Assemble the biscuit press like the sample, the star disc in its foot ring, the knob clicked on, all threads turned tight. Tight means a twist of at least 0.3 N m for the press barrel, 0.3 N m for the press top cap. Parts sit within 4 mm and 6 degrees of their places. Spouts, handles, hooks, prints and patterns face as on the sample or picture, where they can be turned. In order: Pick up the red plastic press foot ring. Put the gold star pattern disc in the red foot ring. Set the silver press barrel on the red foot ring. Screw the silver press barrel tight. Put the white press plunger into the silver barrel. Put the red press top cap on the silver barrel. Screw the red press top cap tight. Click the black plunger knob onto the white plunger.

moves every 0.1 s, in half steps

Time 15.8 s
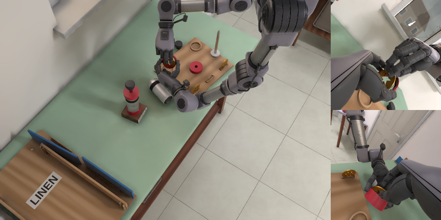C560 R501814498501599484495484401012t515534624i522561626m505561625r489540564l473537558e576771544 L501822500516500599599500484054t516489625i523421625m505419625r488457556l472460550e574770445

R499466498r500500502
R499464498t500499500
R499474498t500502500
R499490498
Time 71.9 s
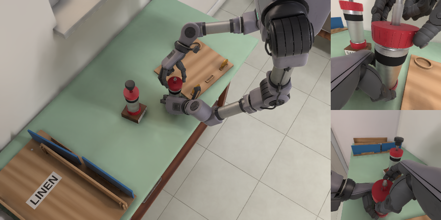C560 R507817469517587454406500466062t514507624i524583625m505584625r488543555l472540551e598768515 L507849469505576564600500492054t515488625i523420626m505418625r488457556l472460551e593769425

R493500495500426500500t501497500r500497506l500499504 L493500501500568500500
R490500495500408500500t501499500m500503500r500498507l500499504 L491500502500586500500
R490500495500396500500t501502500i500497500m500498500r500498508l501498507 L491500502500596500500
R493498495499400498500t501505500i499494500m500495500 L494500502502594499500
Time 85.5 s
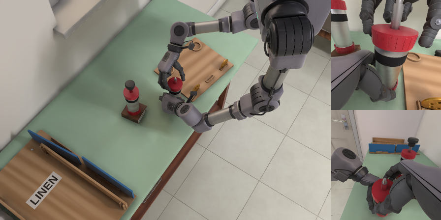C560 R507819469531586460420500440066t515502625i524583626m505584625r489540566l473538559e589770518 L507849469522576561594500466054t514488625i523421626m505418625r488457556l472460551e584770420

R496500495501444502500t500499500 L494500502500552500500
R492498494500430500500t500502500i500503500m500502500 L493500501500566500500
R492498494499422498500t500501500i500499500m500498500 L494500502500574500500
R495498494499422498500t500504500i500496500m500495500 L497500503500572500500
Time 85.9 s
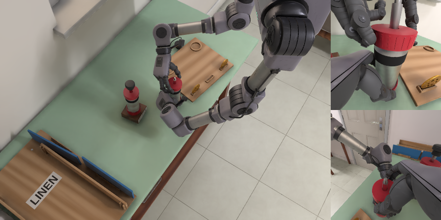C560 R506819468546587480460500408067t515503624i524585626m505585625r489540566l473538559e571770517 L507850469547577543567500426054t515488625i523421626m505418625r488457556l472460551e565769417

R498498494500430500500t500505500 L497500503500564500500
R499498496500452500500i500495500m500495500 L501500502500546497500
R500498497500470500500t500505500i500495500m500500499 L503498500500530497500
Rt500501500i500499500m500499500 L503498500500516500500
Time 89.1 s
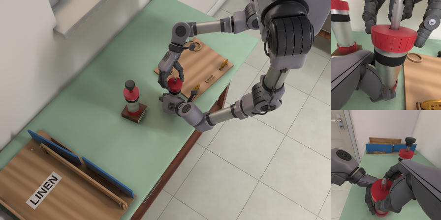C560 R506819469526587457414500448055t515510625i523580626m505580625r488543556l472540551e590770518 L507849469517577562597500474053t515487625i523421625m505418625r488457556l472460551e586770421

R503500500500522500500 L501500502500480500500
R503500500500520500500 L501500502500480500500
R503500500500522500500 L500500500502478499500
R503500500500522500500 L500500500500478500500
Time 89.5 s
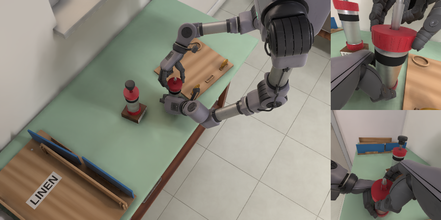C560 R506819469519587454407500463055t515510625i523580626m505580625r488543556l472540551e596769516 L507849469507576564599500489053t515488625i523421625m505418625r488457556l472460551e591770424

R503500500500522500500 L501500502500480500500
R503500500500520500500 L501500502500482500500
R502500499500512500500 L501500502500488500500
L500500500
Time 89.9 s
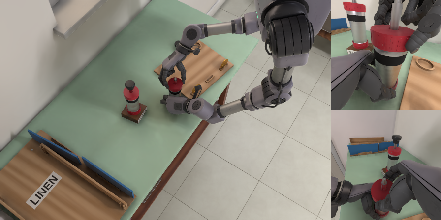C560 R507819469513587452404500473055t515510625i523580626m505580625r488543556l472540551e601767514 L507849469499577564600501500053t515487625i523421625m505418625r488457556l472460551e595768427

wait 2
Rt503535493i498481497m500483496
Rt501512499i499493499m500494499
Rt500499500i500501500m500500501
Rm500501500
Ri500501500 Lt505452483
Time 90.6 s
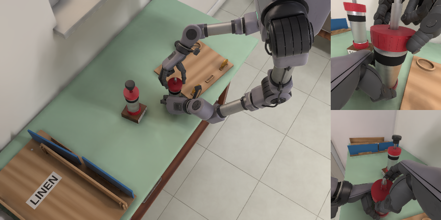C560 R506819469513587452404500473060t515507624i524582626m505582625r488543556l472540551e601767514 L507849469499577564600501500053t516487625i523421625m505418625r488457556l472460551e595768427

Rt501500500m500500499
Rt500498500i500502500m500502500
Rt500494500i501506500m500506500r500499503l500499502
Ri501510500m500510500r500499505l500499504
Rt500498500i501506500m500507500r500499505l500499504
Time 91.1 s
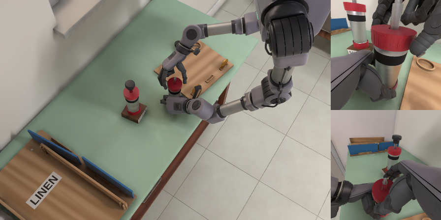C560 R507819469513587452404500473073t515502625i524590626m505589625r488542560l472539554e601767514 L507850469499577564600501500053t516487625i523421625m505418625r488457556l472460551e595768427

Rt500502500i500501500m500502500r500499505l500499505 L500500500502502499500
R498500501500490500500i500497500m500498500r500499505 L500500500502510499500
R497500500500476500500r500499504l500499503 L497500500500522500500
R494500500500456500500l500499502 L494498502500542500500
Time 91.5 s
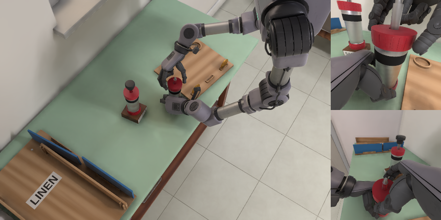C560 R507819469519587454407500462069t515504625i524589626m505589625r489541565l473538558e598768515 L507850469507576564599501489053t515487625i523421625m505418625r488457556l472460551e593769425

R493498498500438500500t500501500m500499500r500499501 L494500502500558500500
R492498496500428500500t500504500i500496500m500495500 L493500498500566500500
R493498498500430500500 L493498498499566498500
R496500498499444498500t500504500i500496500m500495500 L497498500500552497500
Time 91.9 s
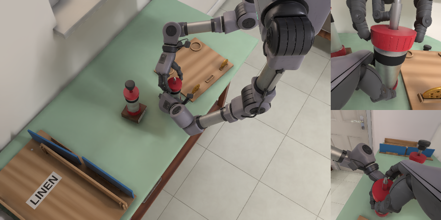C560 R506819468538587468436500423062t515508625i524585626m505585625r489540566l473538559e581771519 L507849469535577554584500446053t515487625i523421625m505418625r488457556l472460551e576771418

R497498500499464498500t500504500i500496500m500495500 L498498501502534499500
R500498500500484500500t500504500i500496500m500495500 L501500502502516499500
Rt500499500i500496500m500501500 L502500499
Rt500507500m500497500
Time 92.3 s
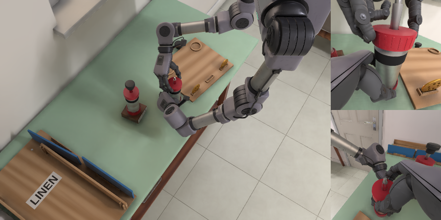C560 R506819469542587473445500416060t515508625i524582626m505583626r489540566l473538559e574770518 L507850469541576550578500437053t515487625i523421625m505418625r488457556l472460551e569770417

Rt501525497i499490499m500488498r500501498l500500498 Lt504452483
Rt503541490i499482497m500480495r500500497
R501502502502508499500t503544487i498478496m500478493l500500497 L500500500500492500500
R501502502500516500500t503545486i498476495m500476492r500500497 L502500499500484500500
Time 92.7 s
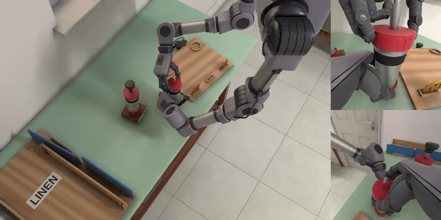C560 R506819469541587471442500418055t515512624i524582625m505582625r489540563l473538557e575770518 L507849469539576552580500440053t514487625i523421625m505418625r488457556l472460551e570770417

R503500503500522500500t504544487m500475493r500500497l500500498 L504500499500480500500
R501500502500524500500l500500498 L503500500500480500500
R501500502500522500500r500500497l500500498 L502500499500478500500
R501500502500522500500 L502500499501478502500
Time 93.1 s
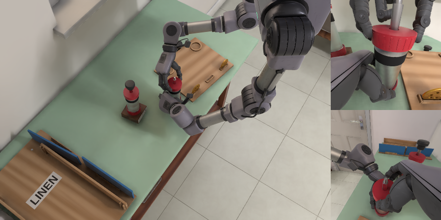C560 R506819469536587465430500429055t514512625i524581625m505582625r489540559l473538554e581771519 L507849469531576557588500453053t514487625i523421625m505418625r488457556l472460551e577771418

R501500502500522500500t505545486r500501497l500501498 L502500499501478502500
R501502502500520500500 L502500499500480500500
R498500501500516500500 L502500499500484500500
R500500500500512500500r500501499l500501498 L502500499500490500500
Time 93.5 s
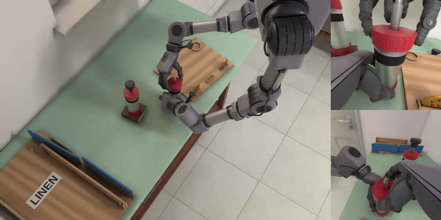C560 R506819469531586461421500439055t514512624i524581625m505582625r488541557l473539553e586770519 L507849469524576560593499464053t513487624i523421625m505418625r488457556l472460551e582771419

R500500500500510500500 L500500497500492503500
R500502500500508500500 L500500497500492503500
R500500500500498500500t507545486r500501499l500501499 L500500500500502500500t508452483
hold
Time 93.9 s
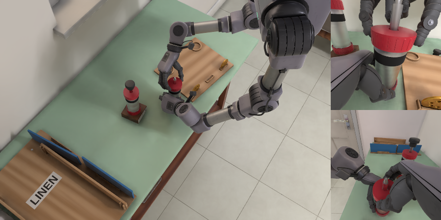C560 R507819469531587460420500440055t514512624i524581625m505582625r488542556l472540551e588770518 L507849469523577560594499465053t514487625i523421625m505418625r488457556l472460551e583771420

hold
hold
hold
R500500500500510500500 L500500500502490499500
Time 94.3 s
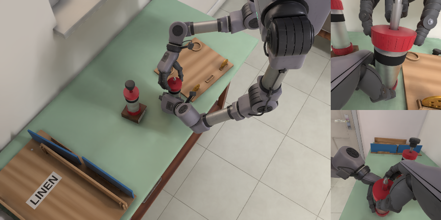C560 R506819469530587460420500440055t514512624i524581625m505582625r488543556l472540550e587770518 L507849469523577560594500465053t514487625i523421625m505418625r488457556l472460551e583771420

R501500502500520500500 L502500499502478499500
R504500502500524500500 L504500499500474500500
R501500502500524500500t508544486 L502500499500478500500
L499500498500486500500
